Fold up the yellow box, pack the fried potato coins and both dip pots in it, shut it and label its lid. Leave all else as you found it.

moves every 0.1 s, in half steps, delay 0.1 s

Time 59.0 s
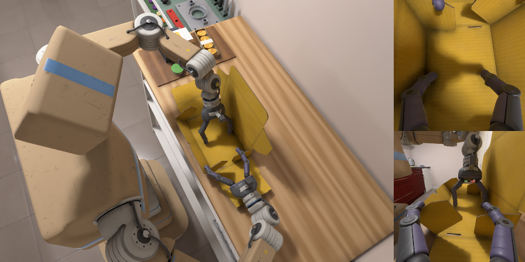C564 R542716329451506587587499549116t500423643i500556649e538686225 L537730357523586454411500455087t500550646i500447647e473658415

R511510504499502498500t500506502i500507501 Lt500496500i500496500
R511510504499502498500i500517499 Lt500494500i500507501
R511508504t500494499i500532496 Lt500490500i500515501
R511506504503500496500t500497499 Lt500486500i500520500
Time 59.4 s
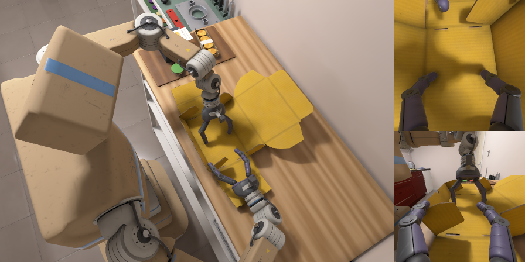C564 R543716329451506587587505548099t500432647i500547650e539686227 L537730357523586454411501455087t500551646i500448647e473658415

R508506503501500497500t500497500i500519497 Lt500487500i500517500
R506504504t500503501i500505498 Lt500492500i500513500
R508504503t500506502 Lt500496500i500507500
R508502503503502496500t500512502i500497499 Lt500498500i500504500
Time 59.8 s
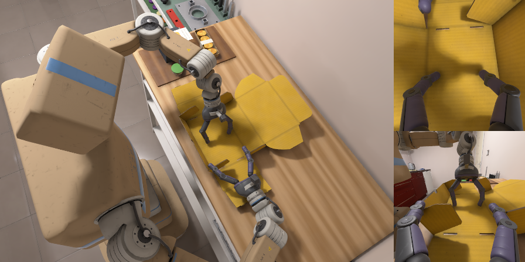C564 R545717330451506587587507549126t500424644i500568647e539686228 L538730357524586454411501455078t500547646i500453646e474658415

R508504503501502497500t500513503i500494502 Lt500499500i500502500
R508504503t500525504i500474504 Lt500500501i500501500
R508504503500500496500t500536503i500455500 Lt500501501i500500501
R506504504t500538501i500450496 Li500499501
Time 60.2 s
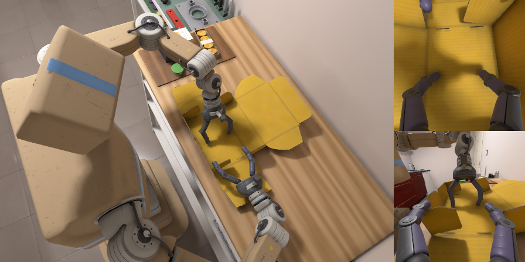C564 R547716330451506587587508548097t500439647i500553650e540686229 L538730357524586454411500455078t500547646i500453646e473658415

R504504505t500530496i500462491 Lt500502500
R504502505t500518496i500478490 Li500498501
R505502502t500504497i500500497
R505504502t500492500i500520503
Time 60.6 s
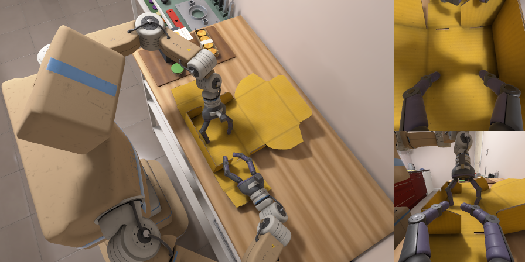C564 R548717331451507587587508549018t500473646i500508641e541686231 L538730357524586454411501455078t500548646i500453646e473658415

R505504502t500478501i500541506 Lt500503500
R505504502t500499501i500517504
R504506503t500491500i500517501
R501506502501500497500t500489499i500512499 Li500497500
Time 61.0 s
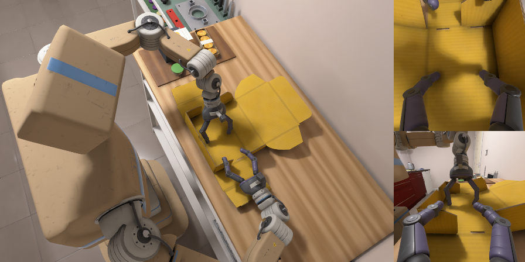C564 R550717331451507587587507548057t500462647i500536647e541686232 L538730357524586455411501455078t500548646i500454646e473658415

R501504502t500486499
Rt500487499i500511499
Ri500508499
Rt500492500i500506500
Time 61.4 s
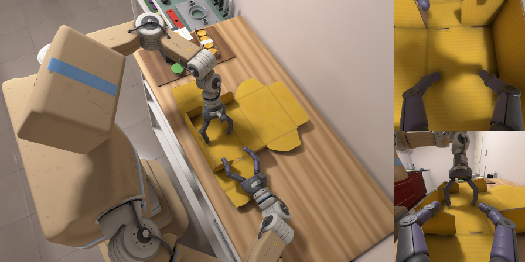C564 R551717332451506587587507549078t500452646i500547646e542686233 L538730357524586454411501455078t500548645i500453646e473658415

hold
hold
Rt500498500i500501500
R496508500t500508500i500489500
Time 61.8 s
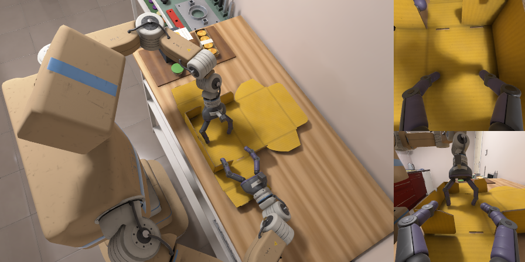C564 R551717332451506587587508549085t500449646i500551646e542686233 L538730357524586454411501455078t500548645i500453646e473658415

R494508501504502494500t500514499i500481499
R492508502505502491500t500509500i500486500
R493506504t500505500i500492500
R494508505503500492500t500508500i500493500 L493502504505508497500
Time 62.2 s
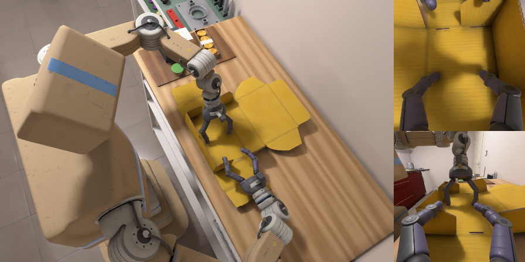C564 R550717332451506587587505548059t500460646i500536646e541686232 L538730357524586454411501455078t500547645i500453646e473658415

R494510505i500495499 L491470509514534487500
R494510505503500492500t500508499i500496499 L488436517519556475500
R494510505503502492500t500508500i500497500 L485412523523566469500t500502500i500498500
R494512505503502492500t500507500 L478416533521566470500t500489500i500510500
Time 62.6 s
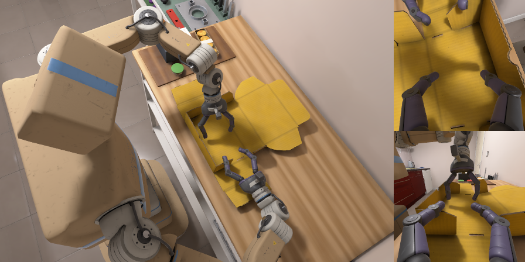C564 R549717333451506587587503549050t500464645i500531645e541686233 L536723359522587457403514480083t500550646i500451646e473652415

Rt500506500 L483446524514544482500t500487500i500513500
R497512504t500506500i500498500 L491478513505518493500
Rt500506500i500498500 Lt500491500i500512500
Lt500489500i500512500
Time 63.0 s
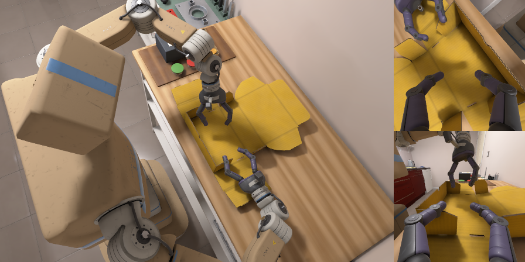C564 R549717333450507587587502549046t500466646i500529646e541686233 L534714363521589459404526507059t500538646i500462646e470643417

R498498501500500500500 L498498501500500500500t500489500i500512500
Rt500507500i500499500 Lt500496500i500503500
Ri500498500 Lt500497499i500506499
Rt500504499i500497499 Lt500497499i500505499
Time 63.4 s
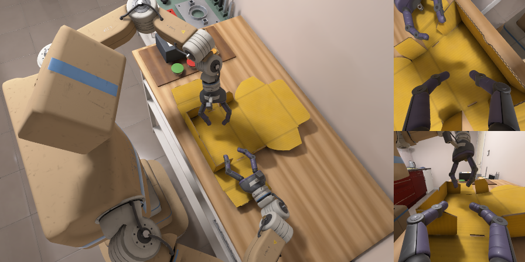C564 R549717333450507586586504550041t500470646i500527646e542686233 L534714364521589459404526507039t500528646i500473647e470642417

hold
Rt500499500i500503501 L496498500
R498498501 Lt500498500i500503500
R498500501i500504501 L494494505501504497500t500502501i500499501
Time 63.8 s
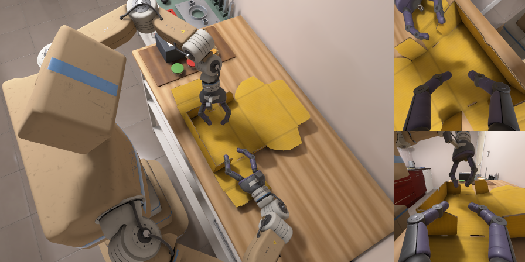C564 R549717333450507586587503550039t500470646i500526646e541686233 L534714363521589459404526507031t500525645i500477646e470642417

R498508501502504495500 L486474520508524489500t500499500i500503500
R496514502505504491500 L476456536514546482500t500501501i500499501
R496514502503504492500 L465452557518560478500t500497500i500504499
L460460569519566475500t500501500i500499500
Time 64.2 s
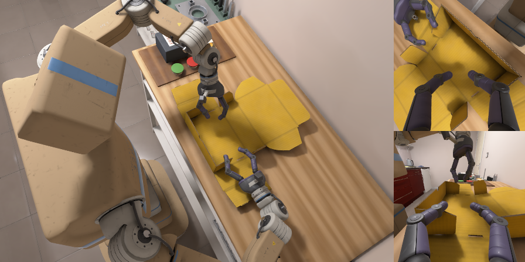C564 R549717333451506587587500549043t500469646i500529646e541686232 L531708368520590460410533529031t500525646i500478646e467638420

L455470577519568475500t500497499i500504499
L453480581519570475500t500499501i500497501
L453490581521570474500t500499501e450468529
Rt500501501 L453496581521570474500i500497501e449470527
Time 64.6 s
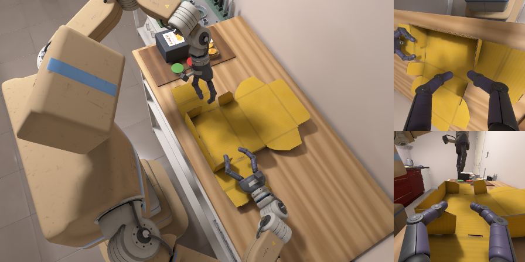C564 R549717333452507587587500548044t500469646i500529646e541686232 L522703384519591463441540570028t500523646i500479646e457631427

Rt500502501 L453500581520570477500
L452504579519572480500
L454506578519572480500
L455510577518572478500
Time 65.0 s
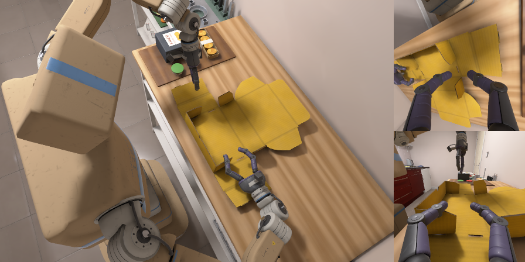C564 R549717333452507587587501549044t500469647i500529646e541686232 L512703401517593467490535593030t500524646i500477647e447626433

R496514502 L456516575518572478500
Rt500503499 L458526569519572480500e471514523
L465540557519572480500e485538528
L475556544518572482500e497540521
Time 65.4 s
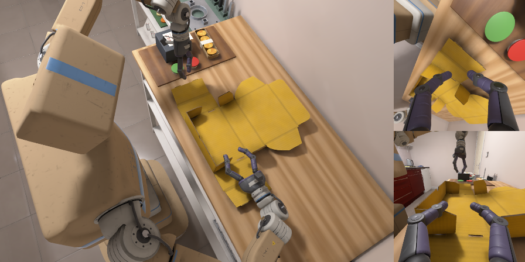C564 R549717333452507587587501549043t500469646i500529646e541686232 L504708415516594471542521588030t500524646i500477647e438626438

L483568528516572483500e509540513
Rt500503500 L488572517516574483500e515538508
L493574508518574482500e518546509
L497564504516566483500
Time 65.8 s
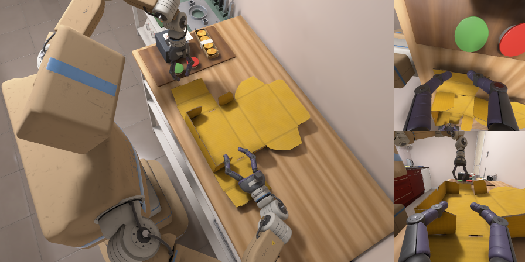C564 R549717333452507587587501549043t500469646i500529646e541686232 L501722421513596474582504557030t500524646i500477647e439634441

L498540501510542488500
hold
Rt500504500
hold
